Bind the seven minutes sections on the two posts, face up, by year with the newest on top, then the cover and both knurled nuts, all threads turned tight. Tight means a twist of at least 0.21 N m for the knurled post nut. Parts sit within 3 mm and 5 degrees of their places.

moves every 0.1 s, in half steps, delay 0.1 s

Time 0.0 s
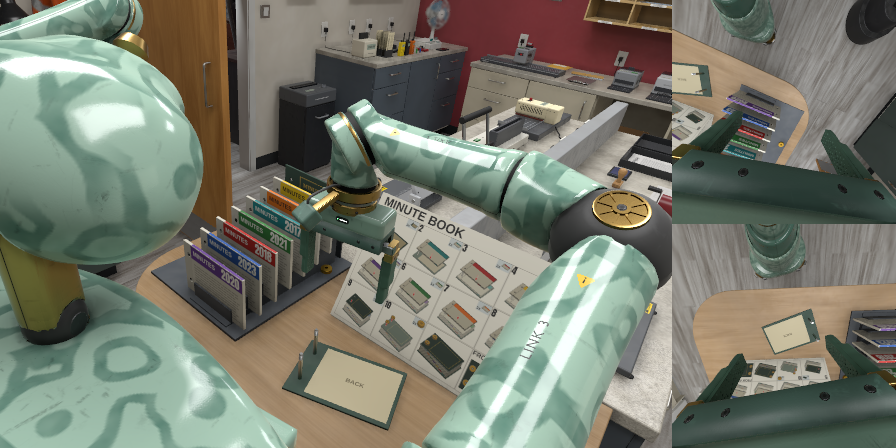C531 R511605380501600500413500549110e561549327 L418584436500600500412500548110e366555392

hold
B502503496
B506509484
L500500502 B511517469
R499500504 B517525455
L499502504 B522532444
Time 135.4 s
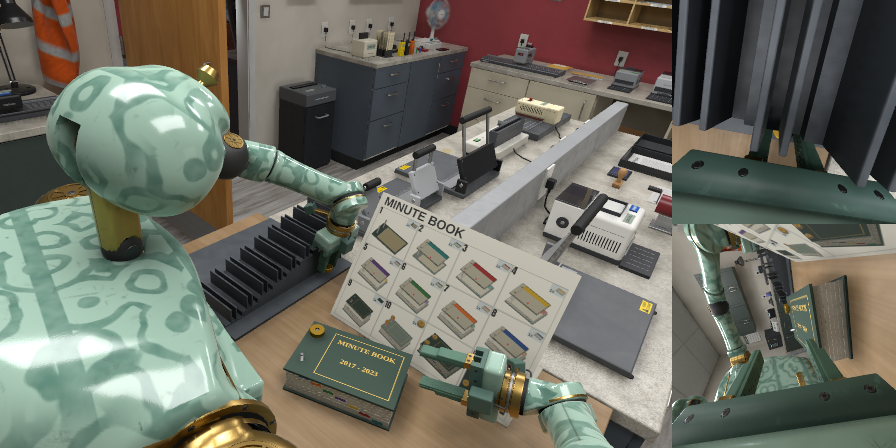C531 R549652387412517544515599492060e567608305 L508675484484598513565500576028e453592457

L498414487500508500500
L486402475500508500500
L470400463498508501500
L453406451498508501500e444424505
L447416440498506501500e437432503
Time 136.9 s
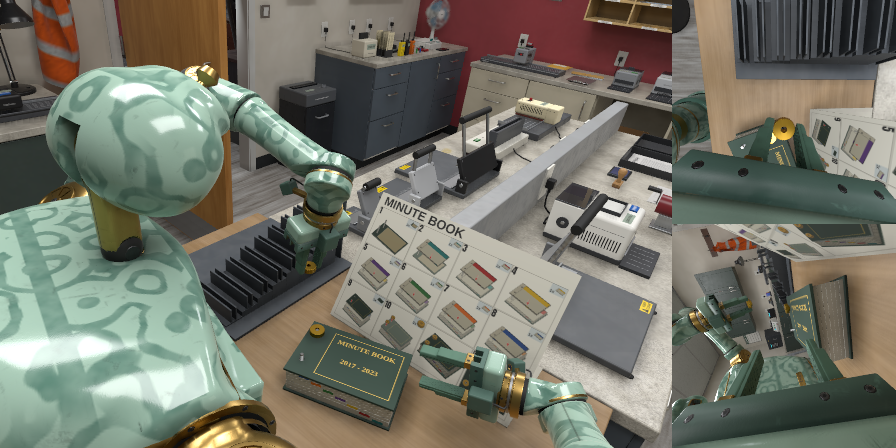C531 R549652387412517544516599493060e567608305 L498637427487598518581500559028e443561454

L509542388497508500500
L507546392497508500500
L505546401497508500500
L503544420497508500500
L500540447500508500500
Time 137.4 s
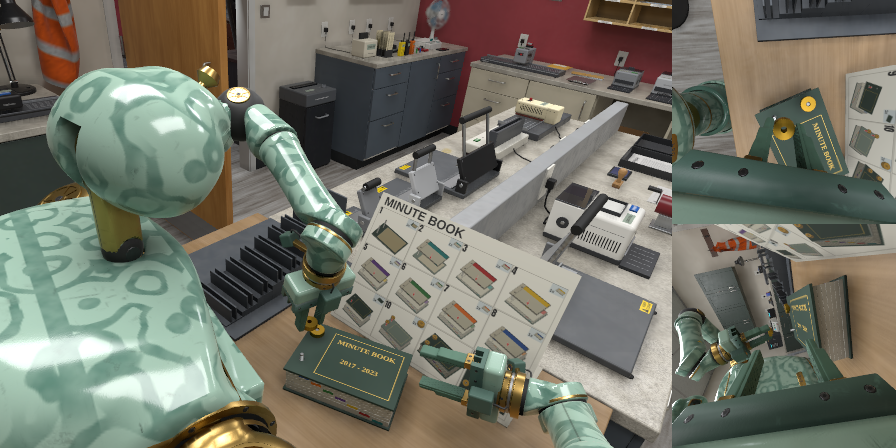C531 R549652387412517544516599493060e567608305 L500648400489598518585500553028e463567445

L498532471500508500500
L499520488499506498500
L500510497499504498500
L499506498
hold
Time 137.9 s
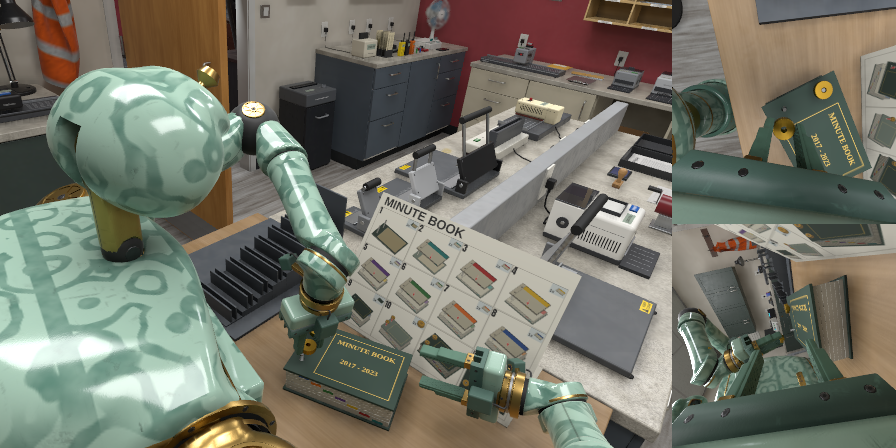C531 R549652387412517544516598492060e567608305 L500654395490598518587500549028e470571442

hold
L500500500
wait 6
L497500502
L495502504
L495506504
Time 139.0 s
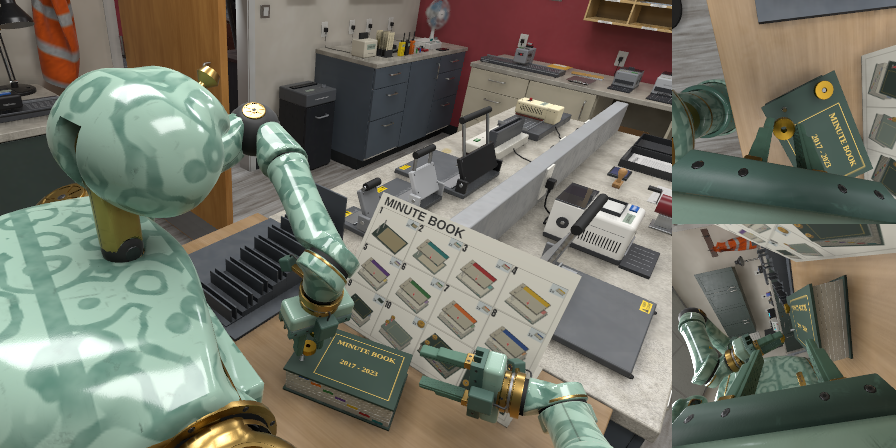C531 R549652387412517544515599493060e567609305 L500654395490598518587500549028e470572442

L496506505
L495506506
L495506506
L495506506
L495506506
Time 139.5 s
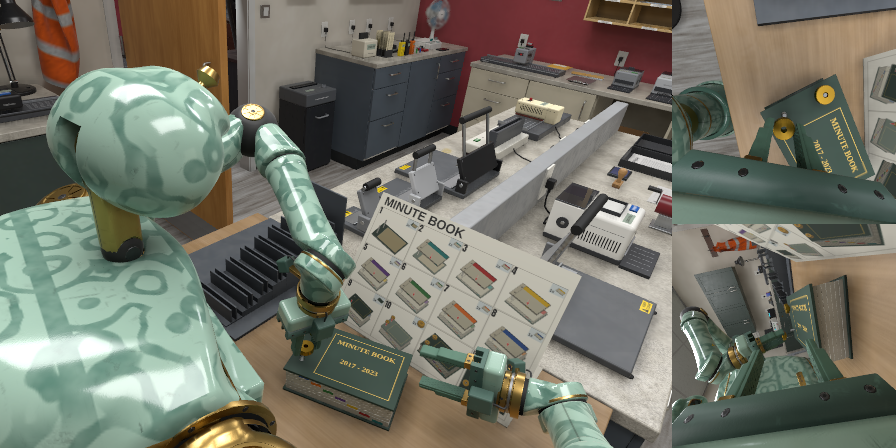C531 R549652387412517544516599492060e567609305 L499656397490598518587500549028e469573443

L495508506
L495508506500500503500
L495506506
L495506504500500500500
L495508504
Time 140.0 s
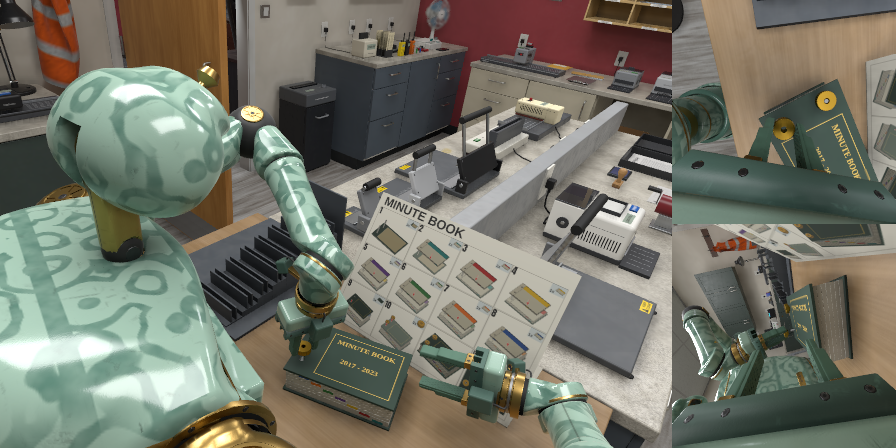C531 R549652387412517544515599492060e567609305 L498658399489598518587501549028e468574444

L495508504
L497510502
L500510500
L500510500
L499508498
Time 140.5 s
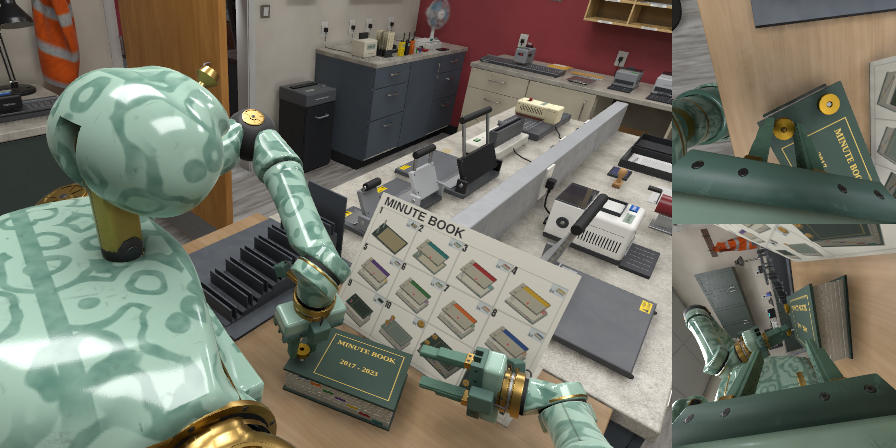C531 R549652387412517544516599492060e567609305 L498661399489598518587501549028e468576445

L499506498
hold
hold
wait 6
L499500498500500500510
hold
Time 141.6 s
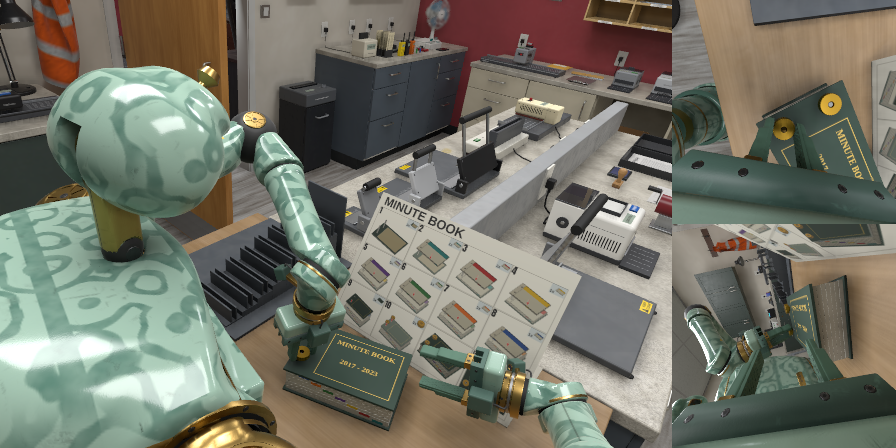C531 R549652387412517544515599492060e567609305 L498662399490598518587500549028e468577445

hold
hold
L500498500496498498500
L499498498491494494500
L499500498487490492500
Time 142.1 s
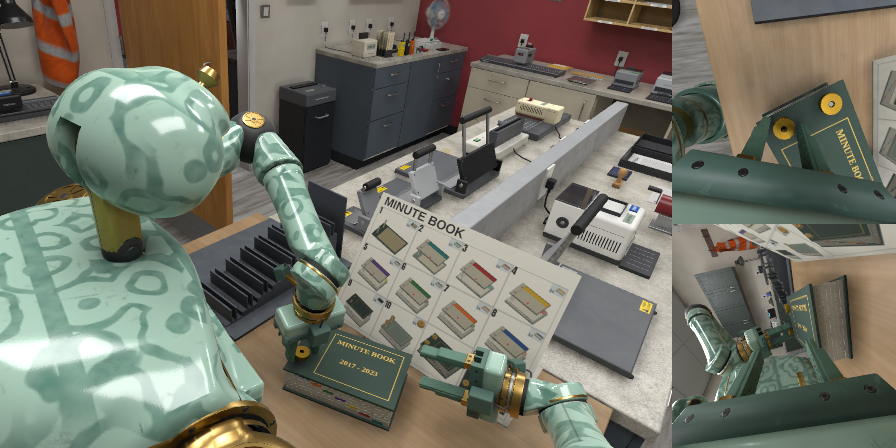C531 R549652387412517544515599493060e567609305 L498662399490598516587500549038e468577445

L499500498483488490500
L500500500483488490500
L499500498484488489500
L499500498487490490500
hold
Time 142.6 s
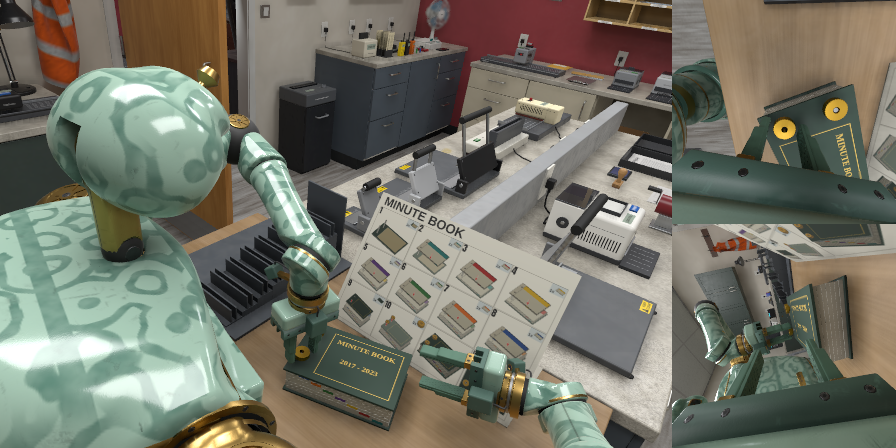C531 R549652387412517544515599492060e567609305 L498662399498600502581501558038e459581452

hold
hold
hold
hold
L500500500500500500488
L501500502500508500500
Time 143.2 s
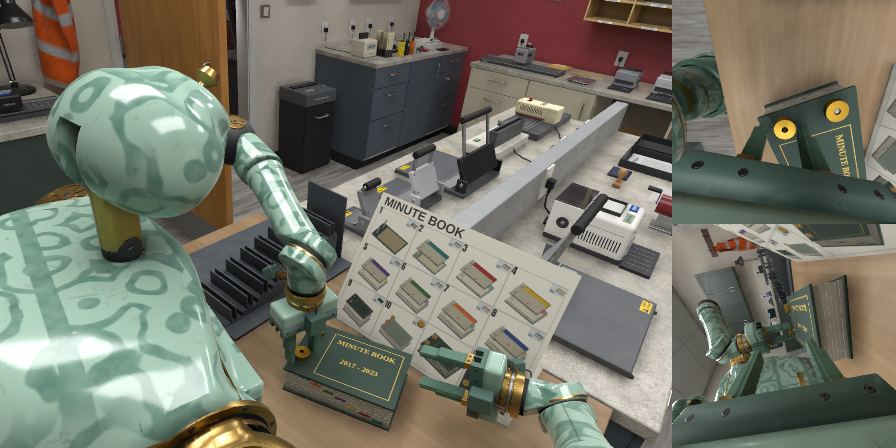C531 R549652387412517544516599492060e567609305 L498662399500600500581500559038e457582454

L500500500500548500500
L500500500500594500500
L500500500500616500497
L500500500500622500500e506468491
L500500500500622500497
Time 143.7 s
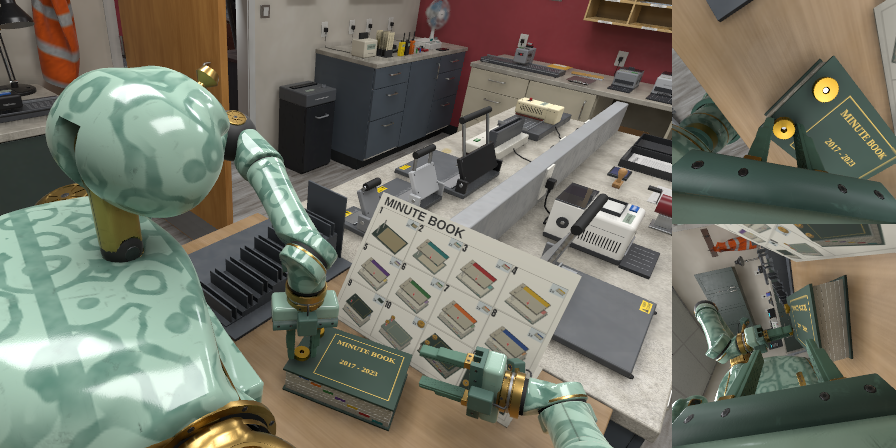C531 R549652387412517544516599493060e567609305 L498662399500600500600500507029e458579453

L500498500500622500500
L500498500500620500500
L500498500500622500500
L500498500500624500500e506474488
L500498500499622498500
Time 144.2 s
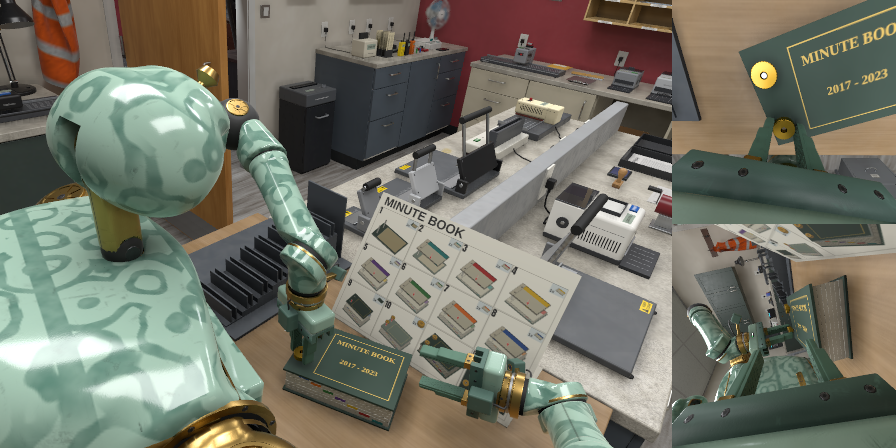C531 R549652387412517544515599492060e567608305 L498663399499600500551500414029e460573450

L500498500499620498500
L500498500500622500500
L500498500500622500500e506476485
L500498500500622500500
L500498500499622498500
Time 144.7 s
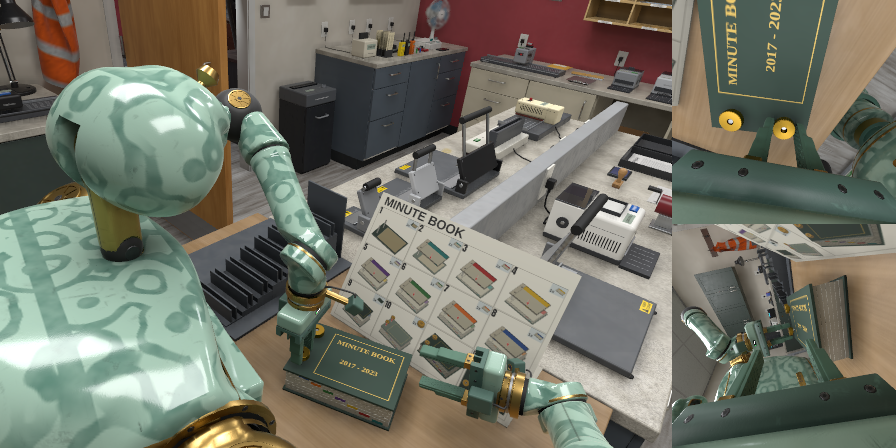C531 R549652387412517544516599493060e567609305 L498663399499600500446499416029e461567447

L500498500499622498500
L500498500500622500500
L500498500500622500500
L500498500500622500500
L500498500500620500500e505480486
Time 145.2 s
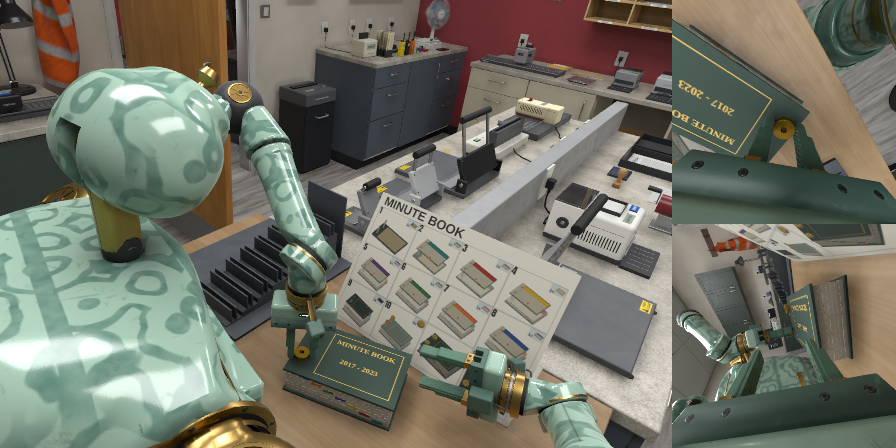C531 R549652387412517544516599493060e567609305 L498663399499600499401499511029e462564444

L500498500500620500500
L500498500500620500500
L500498500499622498500
L500498500499622498500
L500498500500622500500
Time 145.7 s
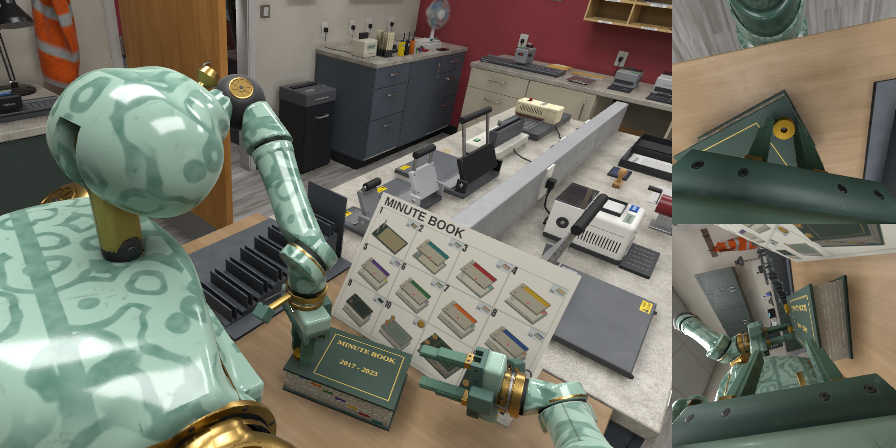C531 R549652387412517544515599493060e567609305 L498663399499600500465500594029e463560442

L500498500500612500500
L500498500500572500500
L500498500500522500508
L500498500502456499500
L500498500502406499500e500500500
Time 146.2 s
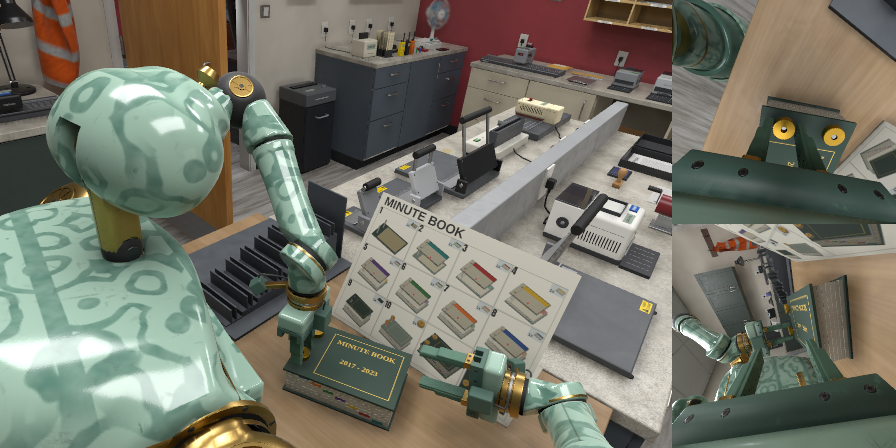C531 R549652387412517544516599493060e567609305 L498663399499600500539501592037e463559441

L500500500500382500500
L500500500500378500500
L499500498500378500500
L499500498500378500500
L497500500500378500500e496508508
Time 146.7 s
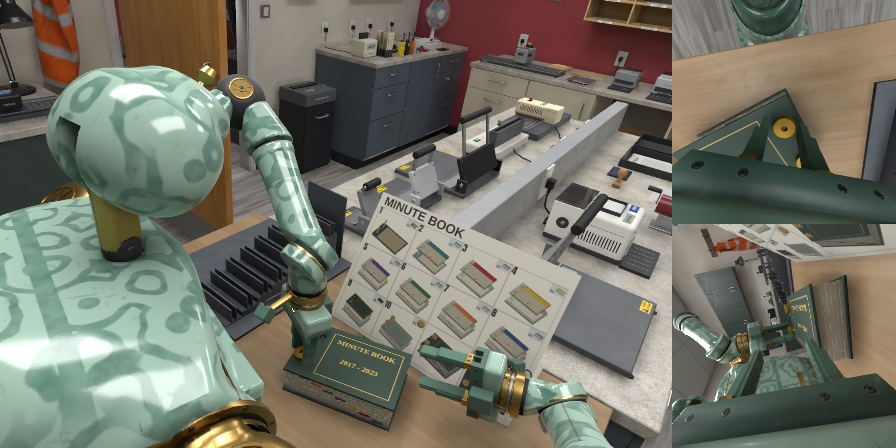C531 R549652387412517544515599492060e567608305 L498663399499600500444500583037e463561442

L499500498500378500500
L499500498500378500500
L500500500500378500500
L498498501502380499500
L498498501502378499500
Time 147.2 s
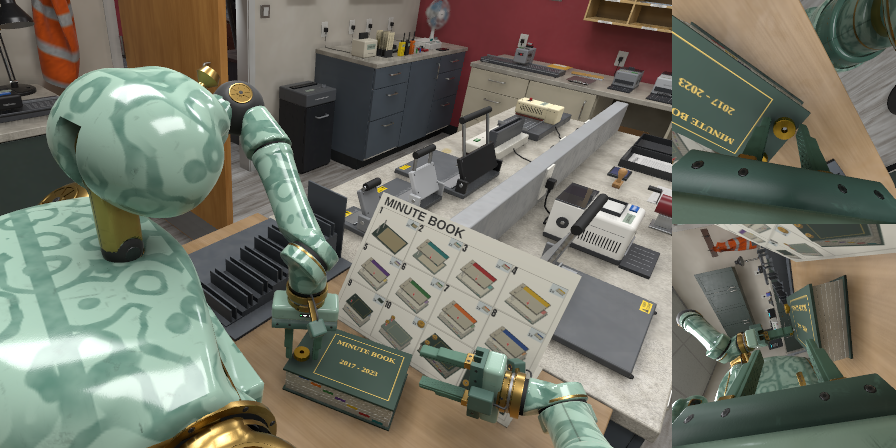C531 R549652387412517544516599493060e567609305 L498663399499600499401499487037e462564445

L499500498500378500500e498512507
L499500498500378500500
L499500498500378500500
L500500500502380499500
L500500500502378499500
